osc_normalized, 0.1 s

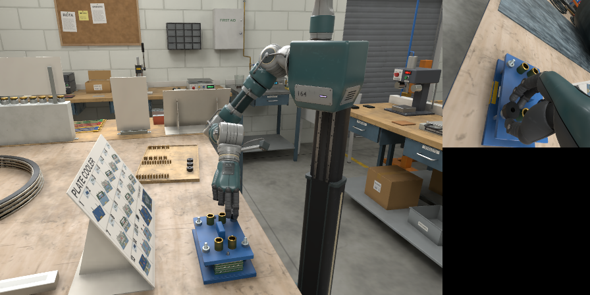R 462 -6 89, 2 2 -100, 77 63 3, 26, tips 15 29 124, 24 72 125, 6 68 124, -10 40 62, -21 39 55. Base. Camera 1042 529 545, -67 -67 -32, -71 71 0

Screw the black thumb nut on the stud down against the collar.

[0.007, -0.001, 0.000, -0.010, -0.006, 0.308, 0.46, 0.000, 0.000, 0.000, 0.000, -0.008, 0.000, 0.000, 0.000, 0.000, 0.000, 0.000, 0.000, 0.000, 0.000, 0.000, 0.000, 0.000, 0.000]
